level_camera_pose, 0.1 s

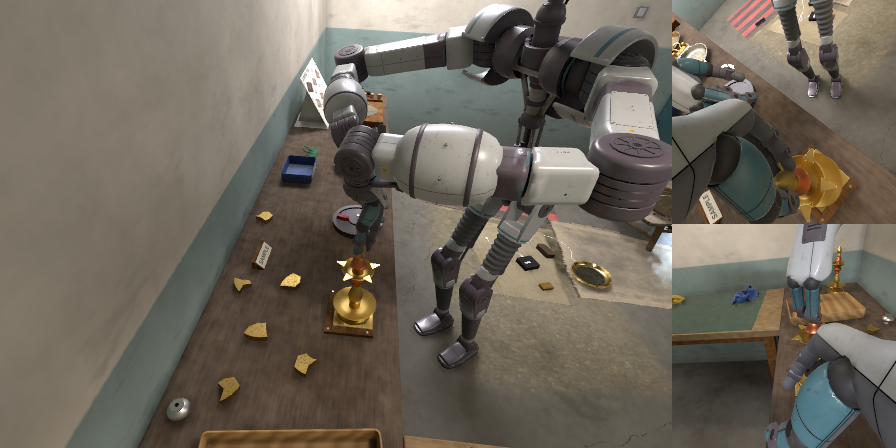R 157 616 868, 56 81 -18, -31 0 -95, 29, tips 21 24 153, 22 92 155, 9 54 93. L 84 581 674, -16 93 -33, -37 -37 -85, 21, tips 21 -34 153, 33 -75 154, 9 -76 154. Base. Camera 839, 2 61 79, 100 -4 0
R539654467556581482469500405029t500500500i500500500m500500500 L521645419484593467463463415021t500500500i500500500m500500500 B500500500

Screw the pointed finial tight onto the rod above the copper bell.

R539654467557581482469501405029 L522645418470593478426462444006t500487497i499505498m500506498
